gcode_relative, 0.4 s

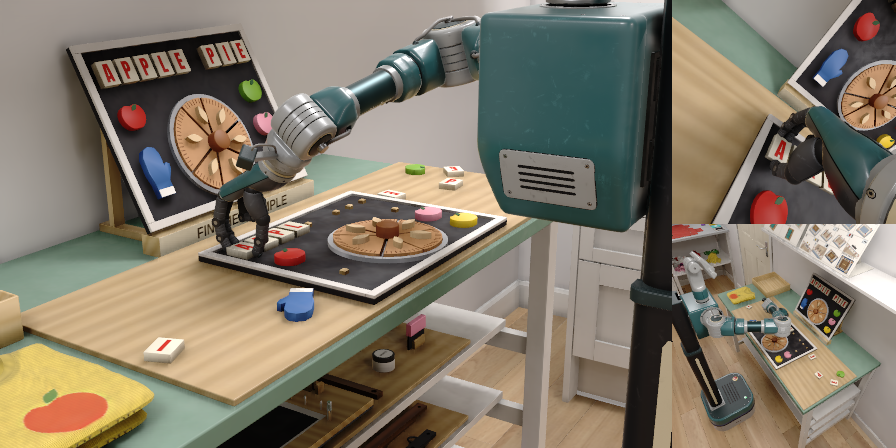R 557 -1 36, 4 0 -100, 100 0 4, 37, tips 15 21 124, 24 73 125, 6 72 125, -10 40 63, -21 39 57. Base. Camera -315 965 480, 56 -77 -30, -81 -58 -2

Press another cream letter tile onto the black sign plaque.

G91 G1 X0.2 Y-0.1 Z3.4 A0.0 B0.0 C0.0 S21.7
M100 (thumb) 0.1 2.8 -1.2
M100 (index) -0.5 -1.2 -0.2
M100 (middle) 0.2 -1.9 -0.3
M100 (ring) 0.1 0.4 -4.0
M100 (little) 0.3 0.6 -2.5
